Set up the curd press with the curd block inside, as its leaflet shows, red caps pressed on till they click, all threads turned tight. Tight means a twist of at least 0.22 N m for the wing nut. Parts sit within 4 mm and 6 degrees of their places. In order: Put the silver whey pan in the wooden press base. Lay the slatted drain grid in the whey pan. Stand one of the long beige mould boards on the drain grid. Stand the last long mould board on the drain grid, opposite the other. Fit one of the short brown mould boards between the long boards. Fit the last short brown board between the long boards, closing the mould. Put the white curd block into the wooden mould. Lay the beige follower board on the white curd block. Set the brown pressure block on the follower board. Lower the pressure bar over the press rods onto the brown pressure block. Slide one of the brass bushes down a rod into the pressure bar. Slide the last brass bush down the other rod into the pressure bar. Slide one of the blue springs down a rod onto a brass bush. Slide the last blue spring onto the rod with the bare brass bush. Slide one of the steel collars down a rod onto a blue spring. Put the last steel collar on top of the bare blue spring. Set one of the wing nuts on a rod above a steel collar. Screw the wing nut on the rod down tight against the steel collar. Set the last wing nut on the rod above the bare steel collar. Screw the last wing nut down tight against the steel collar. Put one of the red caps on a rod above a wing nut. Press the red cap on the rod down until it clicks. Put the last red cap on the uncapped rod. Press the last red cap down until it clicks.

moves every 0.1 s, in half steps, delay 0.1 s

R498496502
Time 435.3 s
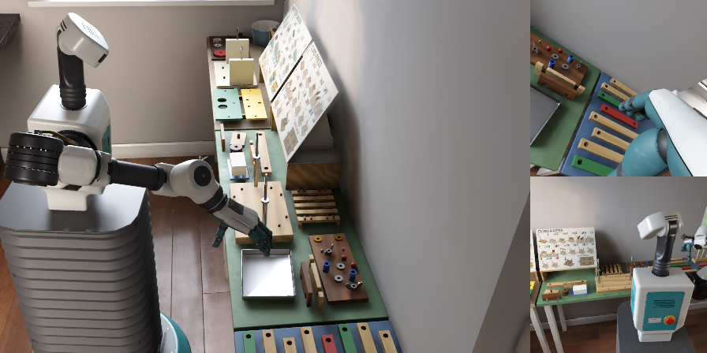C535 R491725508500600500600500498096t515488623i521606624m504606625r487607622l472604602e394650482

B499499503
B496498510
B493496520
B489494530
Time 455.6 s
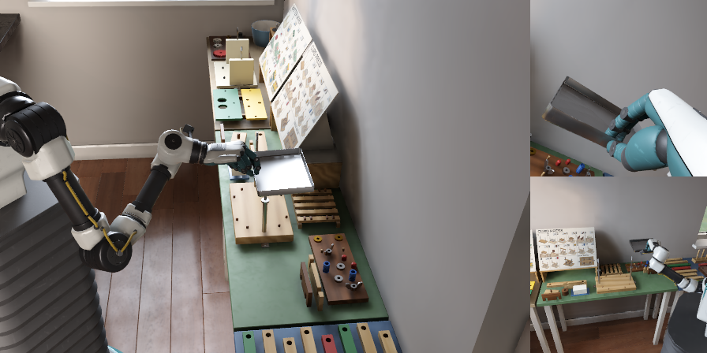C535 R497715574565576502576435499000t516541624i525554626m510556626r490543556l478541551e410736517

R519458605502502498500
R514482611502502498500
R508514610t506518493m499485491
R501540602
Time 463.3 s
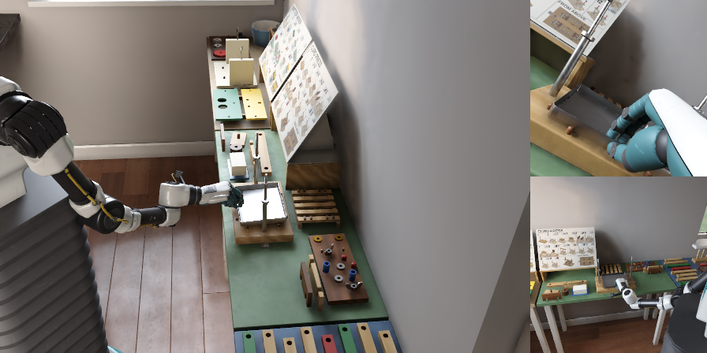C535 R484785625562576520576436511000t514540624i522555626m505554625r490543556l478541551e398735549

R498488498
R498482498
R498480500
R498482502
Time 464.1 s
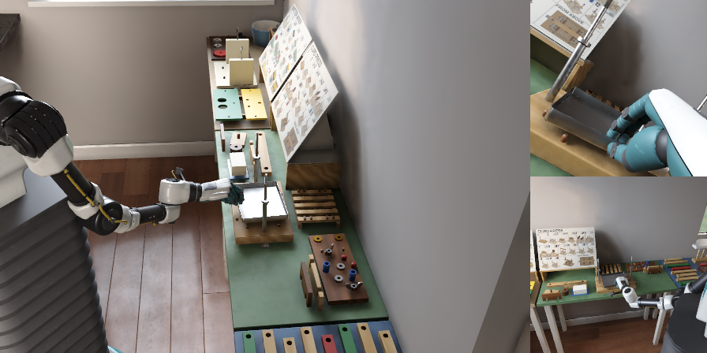C535 R484782625561576520576436511000t514540624i522555626m505554625r490543556l478541551e397736548

R496494500502502498500
R496494500502506498500
R496492500502506500500
R498492498502506500500
hold
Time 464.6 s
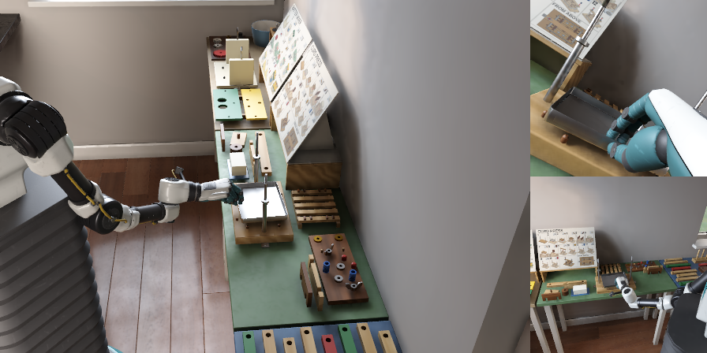C535 R484782625562576519577436508000t514540624i522555626m505555625r490543556l478541551e396735549

hold
hold
R496496500502502498500
R496496500502506496500
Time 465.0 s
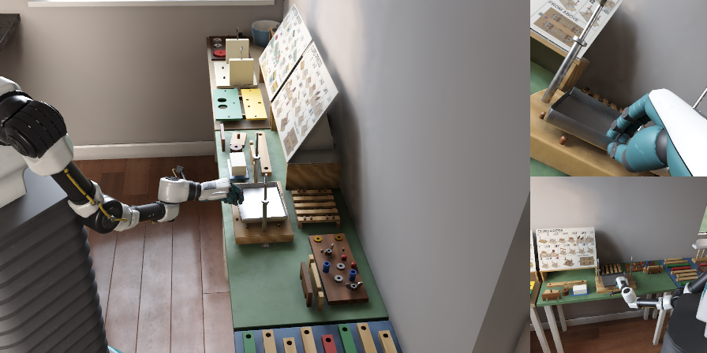C535 R484782625562576518577436507000t514540624i522555626m505555626r490543556l478541551e396735550

R496496500502508496500
R496496500502508496500
hold
R498494500
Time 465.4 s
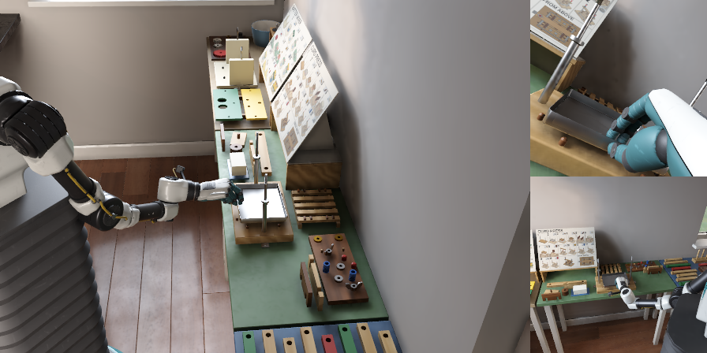C535 R484782625564575516576435503000t513540624i522555626m505555626r490543556l478541551e397735552

hold
R498494500
hold
R496494500502500498500
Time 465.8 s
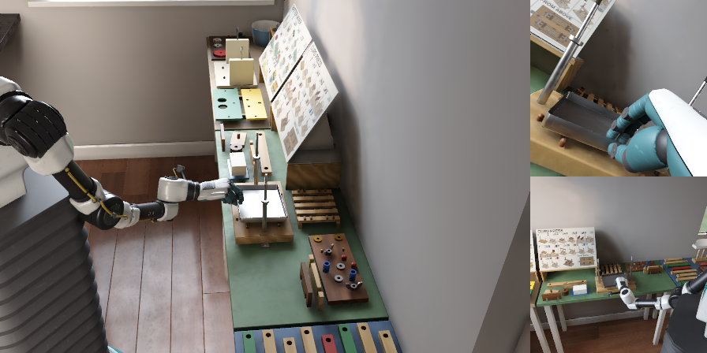C535 R484782625564575516576435502000t513540624i522555626m505555626r490543556l478541551e397734552

R496496500504502496500
R496496498506502494500
R496496500507502491500
R498496498506500494500
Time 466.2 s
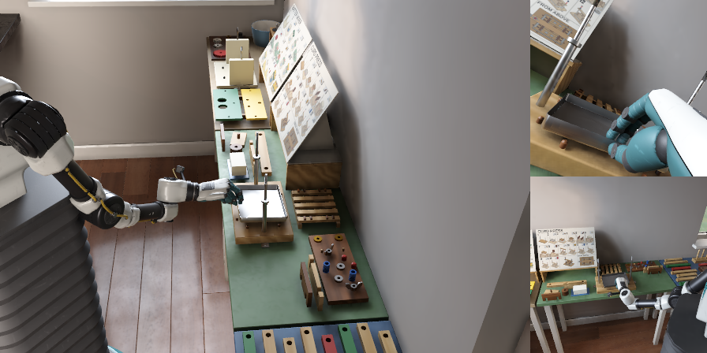C535 R484782625566573518574433499000t512540624i522554626m505555626r490543556l478541551e397734552

hold
hold
Rt501519493m501487492
hold
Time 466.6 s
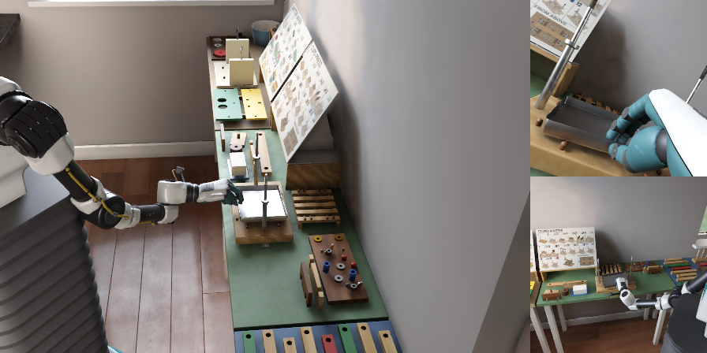C535 R484782625567572519573432498000t512540624i522554625m506555626r490543556l478541551e398734552

R496494500502500498500
R496494498506500498500t502519493m497490495
R496496498510502497500t507518493i500496499
R498500498510502499500t507519492i500496499
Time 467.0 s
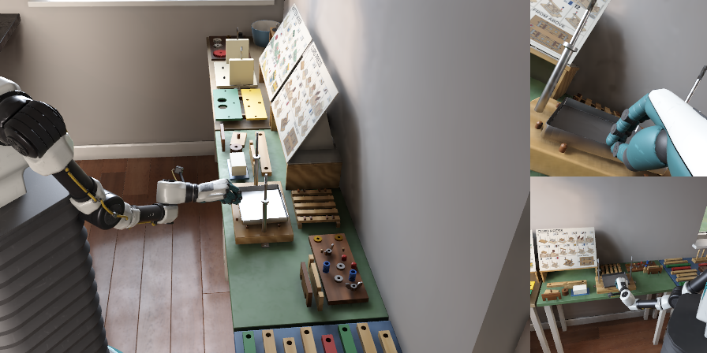C535 R484781625568570521572431495000t511543623i521547623m507552624r490543556l478541551e398734552

R498500500510500499500
Rm499491495
hold
Rt505514494i499497498m500492496
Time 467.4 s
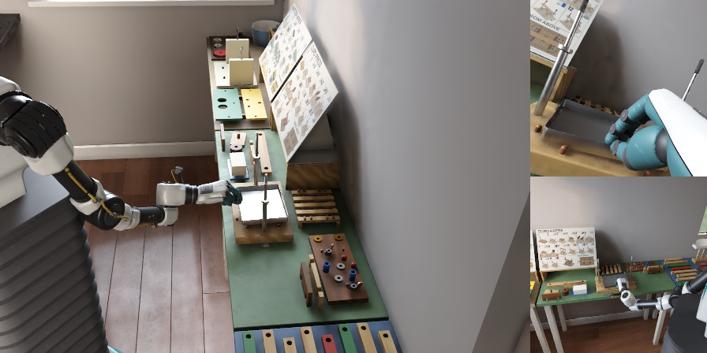C535 R484782625568569524572431492000t512545623i523547624m506553624r490543556l478541551e398734552

Rt504508497i500500499m500495498
Rt504506498i500501500m500496499
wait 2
R500498500t503506498m500496498
Rt503504499m500497498r500500501l501500501
Rl501500502
Rt503505499r500499502l501499502
Rt503506498m499496499
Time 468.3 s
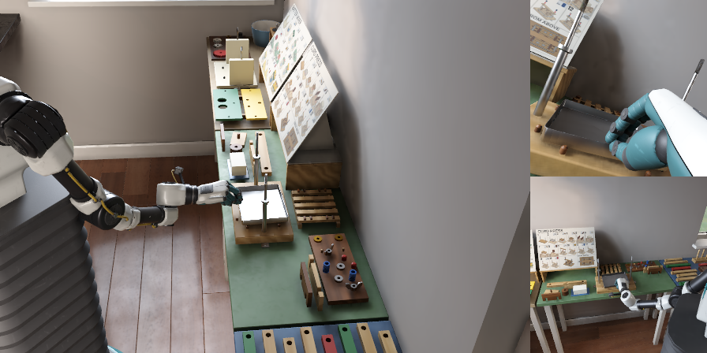C535 R484782625568569524572431492000t513543623i523549624m507554625r490543557l478541552e398734552

Rt503507498
R500500500t503508497i500498500m499495498
R500504500t503507498i500499500r500500501l500500501
R500508500t503504499m500497498
R500512500r500499502l500500502
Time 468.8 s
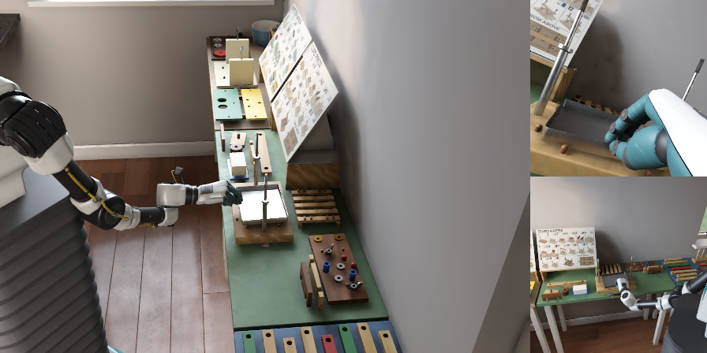C535 R484782625568569524572431492000t513544623i523549624m506554625r490542559l478540553e398734552

R500496500r500499502
R500494500500500500500
Rl501500501
Rm500496499
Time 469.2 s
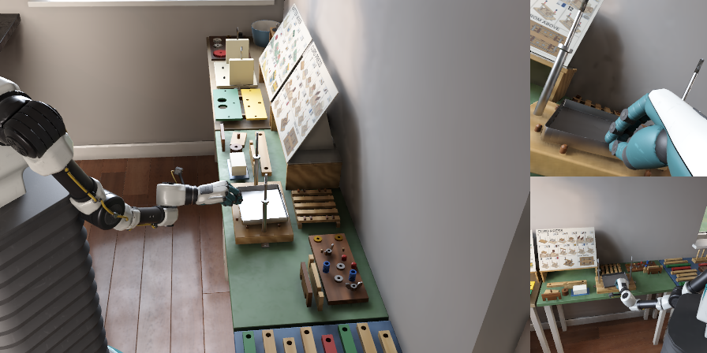C535 R484782625568569524572431492000t513544624i523549624m506554625r490541561l478540555e398734552

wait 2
R500494500
R500490500
R500490500
Rt503507498
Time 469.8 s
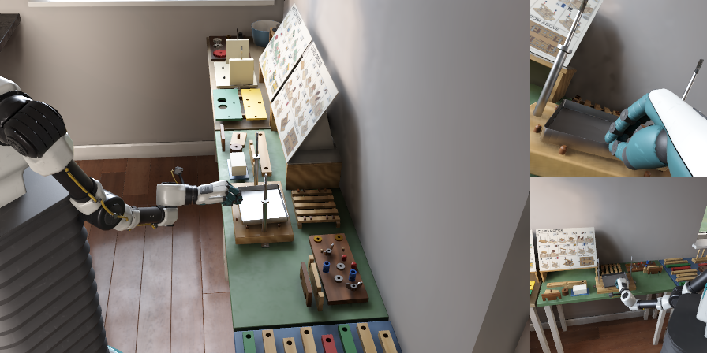C535 R484781625568569524572431492000t513543624i523549624m506553625r490541561l479540555e398734551

Rt503508497i499498499m500496498
Rt503509497m500495498r500500499l500500499
Rt503510496i499497499m499494497
Rt503510496i499496499m499494497r500501498
Rt503508497i499497499m499495498l500500499
Rt502501500i500501500m500498499
Ri500501500r500500501
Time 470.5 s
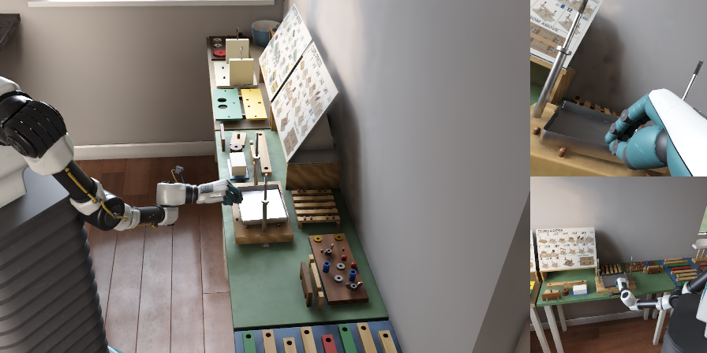C535 R484781625568569524572431492000t513544623i523549624m506553625r490542559l478540554e398734551

Rr500500501l501500501
hold
Rt502503499
R498490500500500502500t502501499i500501500m500499499
R500478498498500506500t502495500i501506501m500504500r500500502l500500502
R502472494493498515500t502489501i501511501m500509500r500500503
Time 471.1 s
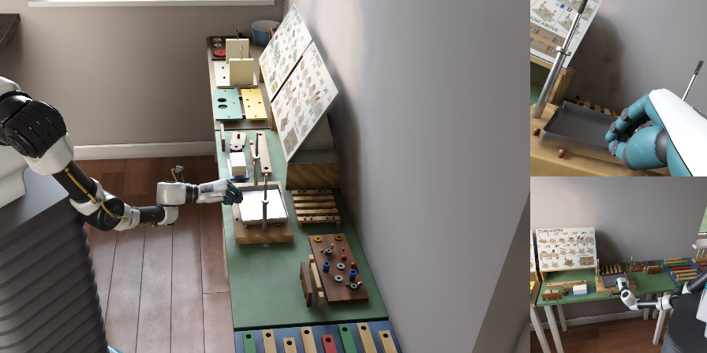C535 R484779625567570524573432492000t514542623i523552625m506554625r490542561l479540555e397735551

R501480490490498525500t501487501i501511500m500510500r500500502
R503490486486496531500i500509500r500500502l500500502
R503492486486496533500t500495500r500500502
R503494486484496535500
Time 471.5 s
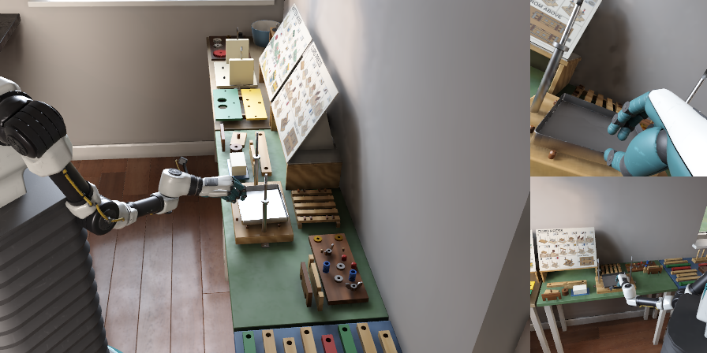C535 R485778623554582520584445498018t515530624i524563625m506563625r490542563l479540557e394736549

R503494488485496537500r500499501l500499501
R505494488485496537500r500499501
R505496488484496535500
R505496488484496535500r500499501l501500501
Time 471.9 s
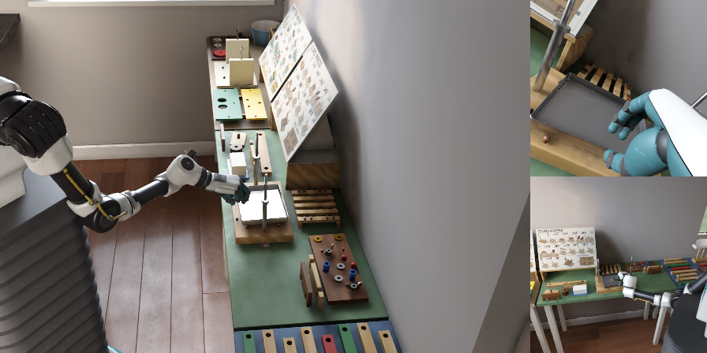C535 R485778620532594513594468505020t515529624i524564625m506564625r490541565l478539559e395735550

R503496486484496535500
R503494488486496535500
R503496488486496531500
R501504492490498523500
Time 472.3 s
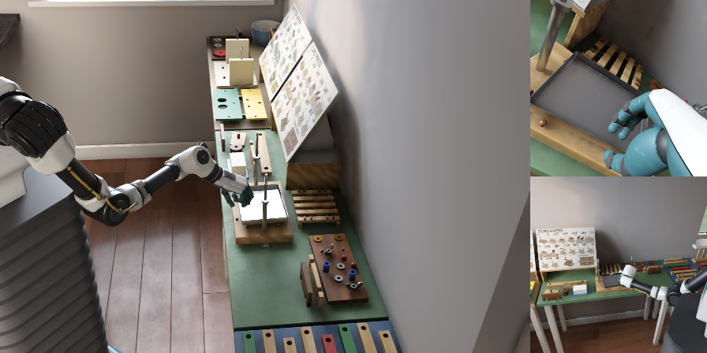C535 R486778617508600504599492510020t515529624i524564625m506564625r490540566l479539560e401733553

R500518494
R498526498498500504500
R498524500
R498514500
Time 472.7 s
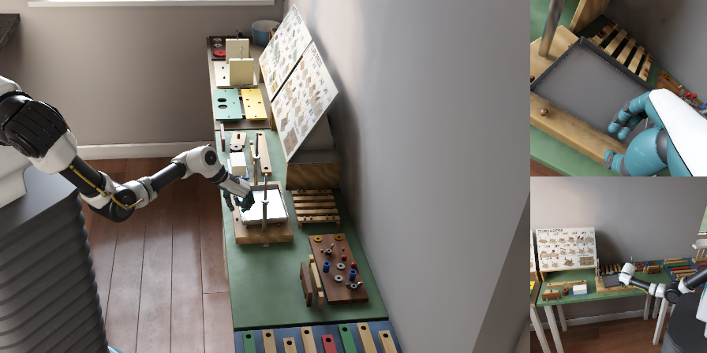C535 R486782616500600500599500511020t515529624i524564625m506564625r490540566l479539560e405731555

hold
hold
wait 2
R494498500
R492498499
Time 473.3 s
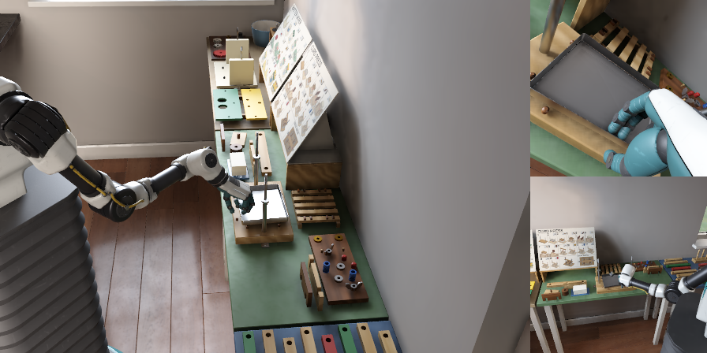C535 R486784616500600500599500511020t515529624i524564625m506564625r490540566l479539560e405731555

R490498499
R490498501
R490498501
R492498501
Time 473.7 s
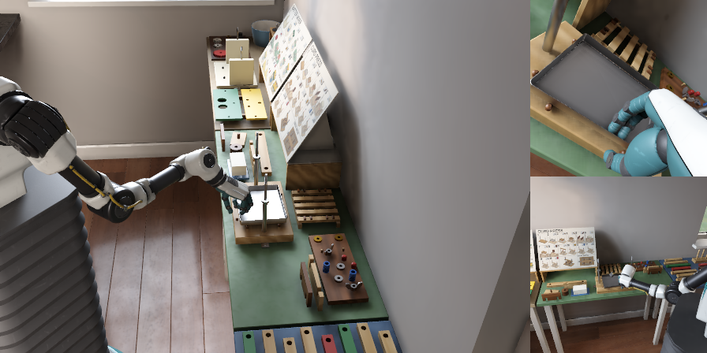C535 R484784616500600500599500511020t515529624i524565625m506564625r490540566l479539560e404731555

R494496500
R494496502
hold
hold
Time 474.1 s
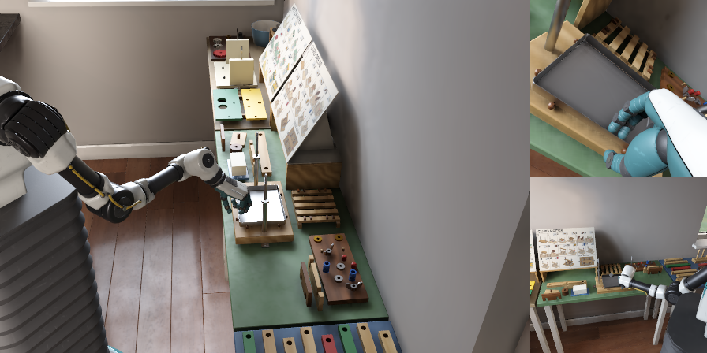C535 R483784616500600500599500511021t515529624i524565625m506565625r490540566l479539560e403731555

R496496500
Ri500499500
Rm500499500
hold
R498494500
R500478500m500499500
R506456500500498500500
R508426493498494500500i500498500
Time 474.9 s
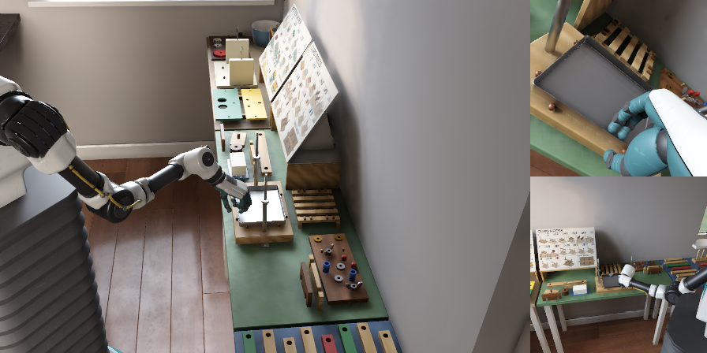C535 R484782616500600500599500511020t515529624i524564626m506564625r490540566l479539560e403731555

R509406485496488498500i500499500
R510392473494482498500i500501500
R513388463492478499500i500501500
R517386457492476499500
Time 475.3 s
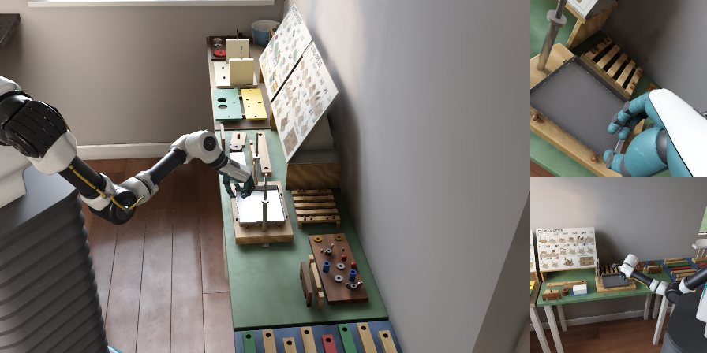C535 R487761612501600497597500522020t515529624i524564625m506564625r490540566l479539560e407731552

R517388455492476499500
R517392455492478499500
R515402457494480498500
R514420465496484498500
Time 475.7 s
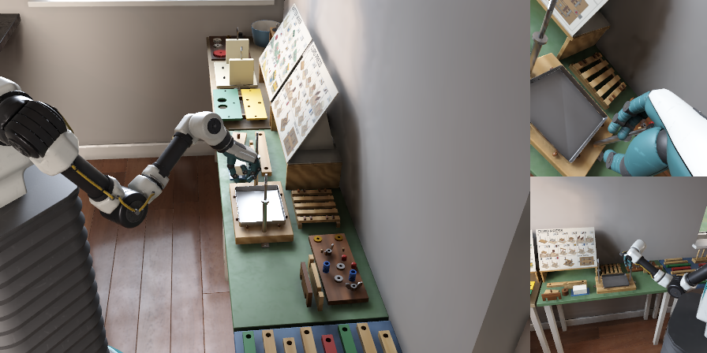C535 R490743604503600492593500536020t515529624i524564626m506564625r490540566l479539560e414730548

R506448477496488500500
R501470488
hold
hold
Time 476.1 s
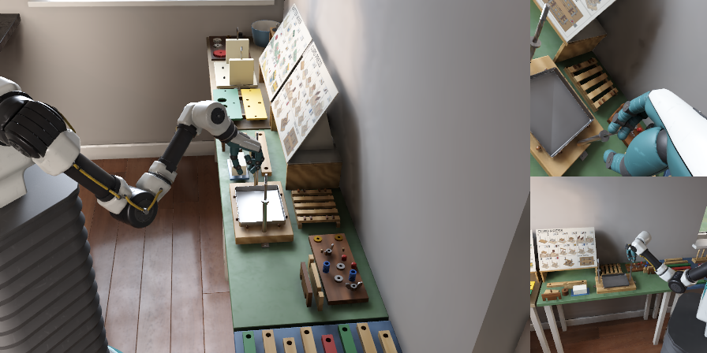C535 R492734599504599490591500542020t515529624i524564626m506564625r490540566l479539560e420727545

hold
B502499501
B508496505
B516491512
B525487518
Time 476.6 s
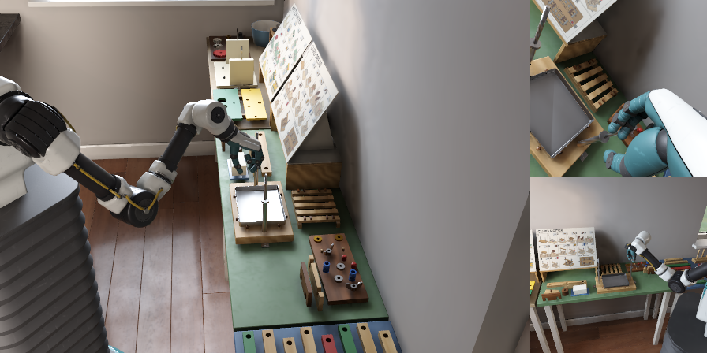C535 R492733601504599491590500543020t515529624i524564626m506564625r490540566l479539560e424727548

B532483523
B539480527
R500498504 B544478531
B546477533
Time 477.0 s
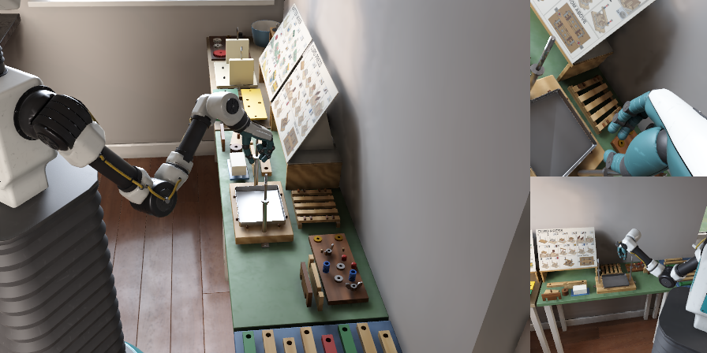C535 R503734620505599491587500549020t515529624i524564626m506564625r490540566l479539560e439727563

R494496502500500498500 B548476534
B547477533
R496496500 B546478532
B542479530
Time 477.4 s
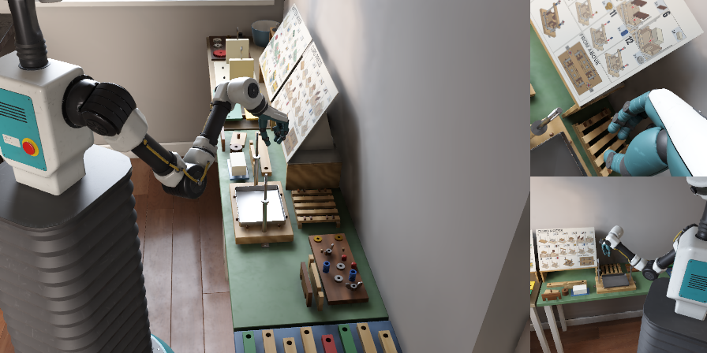C535 R514734647506599491582500557020t515529624i524564626m506564625r490540566l479539560e455727583

B537481526
B529485521
B522489515
B513493510
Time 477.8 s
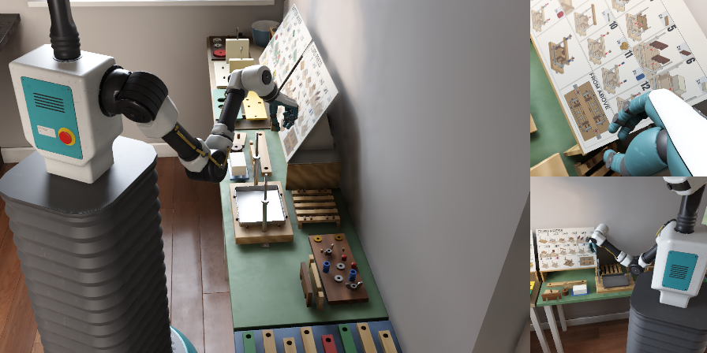C535 R521734666506599492578500563020t515529624i524564626m506564625r490540566l479539560e463727595

hold
hold
hold
hold
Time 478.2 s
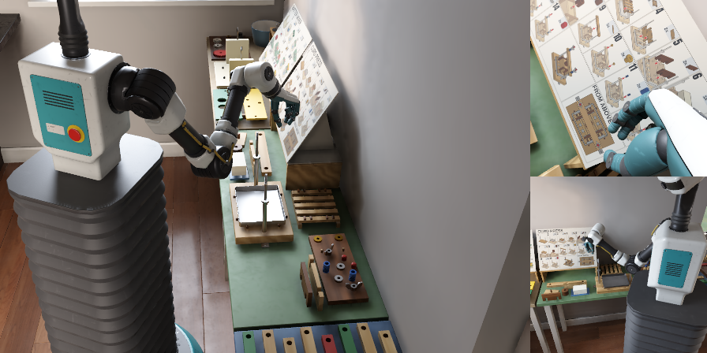C535 R521733670507599492577500564020t515529624i524564626m506564625r490540566l479539560e466728599

hold
hold
hold
hold
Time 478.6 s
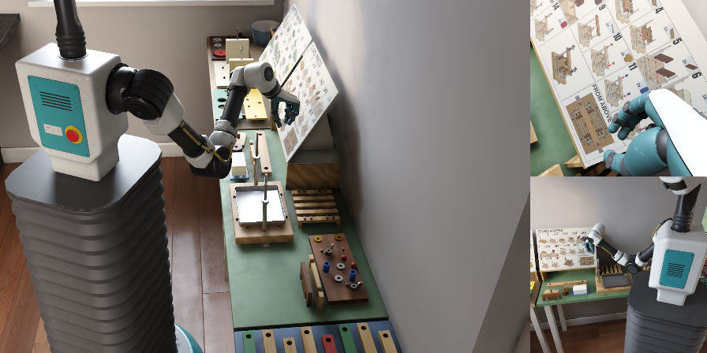C535 R521734670507599492577500564020t515529624i524564626m506564625r490540566l479539560e466727599

hold
R491496491500494498500
R487498485498488498500
R480502475496482496500
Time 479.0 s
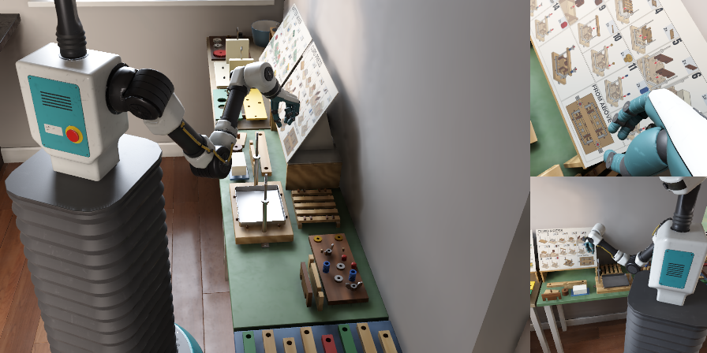C535 R521734669508599492575499566020t515529624i524564626m506564625r490540566l479539560e466728597

R474504470494478494500
R472504466494476494500
R472504468496476494500
R478502475498480496500
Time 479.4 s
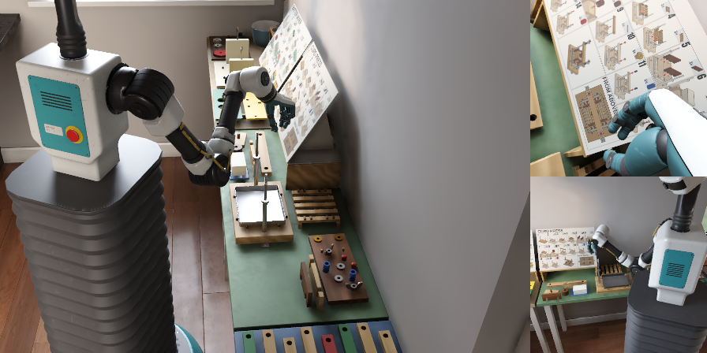C535 R517735664512599490566500575020t515529624i524564626m506564625r490540566l479539560e465731592

R485500483498486498500
hold
hold
R496498500
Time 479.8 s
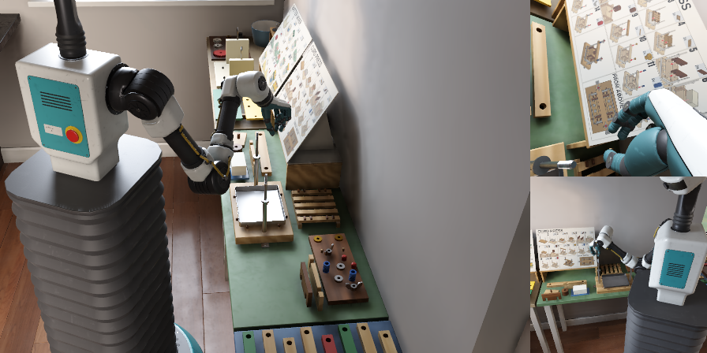C535 R514735660515598490558500581020t515529624i524564626m506564625r490540566l479539560e466732586

hold
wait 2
B500500499
B497499490
R498496500 B494498478
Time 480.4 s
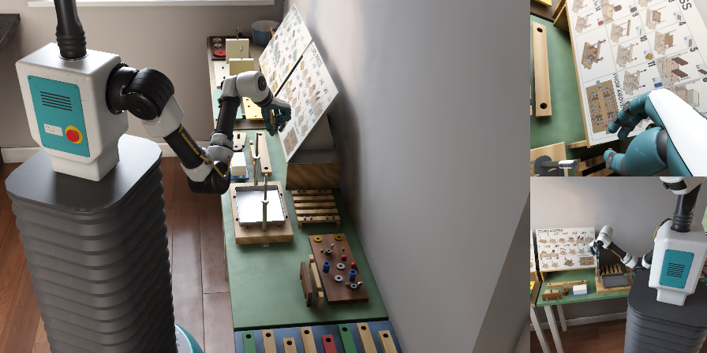C535 R514736660515598490558500581020t515529624i524564626m506564625r490540566l479539560e466732586

B492498472
B494498479
hold
hold
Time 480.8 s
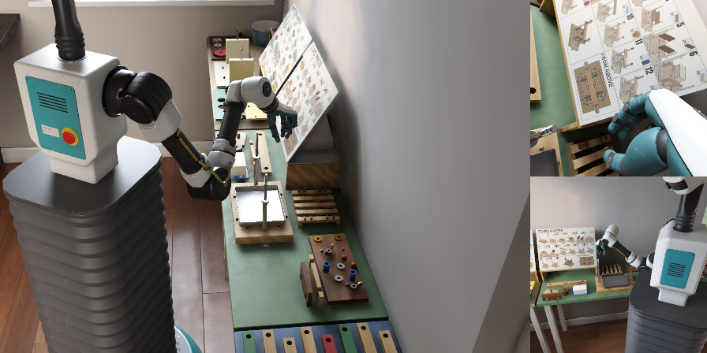C535 R519735649514598489563500577020t515529624i524564626m506564625r490540566l479539560e466732578

hold
hold
hold
hold
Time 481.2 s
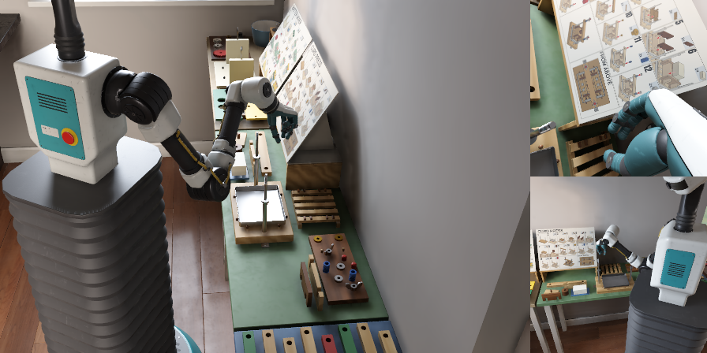C535 R519736649514598489564500577020t515529624i524564626m506564625r490540566l479539560e466732578

hold
hold
hold
hold
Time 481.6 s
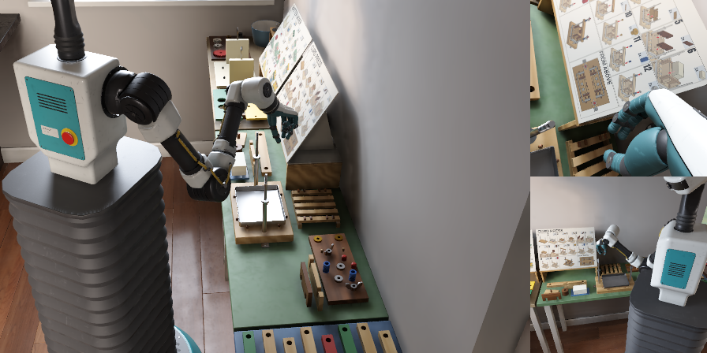C535 R519735649514598489564500577020t515529624i524564626m506564625r490540566l479539560e466732578

R511508489498492498500t500488500i500512500m500512500
R528522476498484496500t500476500i500524500m500522500
R551540460496474494500t500466500i500533500m500531501
R565550451495468490500t500472499i500529499m500530499
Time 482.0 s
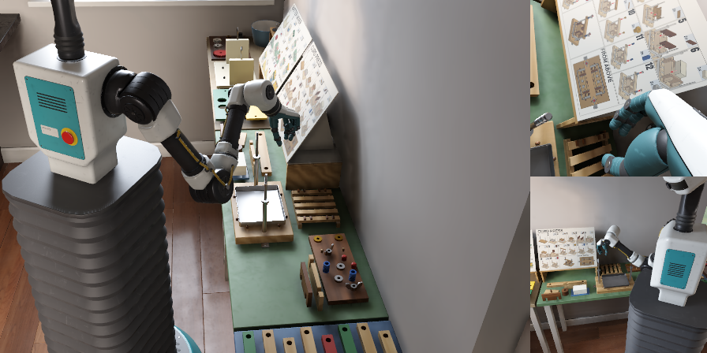C535 R523739646516598488558500581051t515514625i524581626m506579626r490540566l479539560e473730568

R570560447495464490500t500482499
R568566447495462490500m500509499
R568570447497460488500
R567572449497460488500
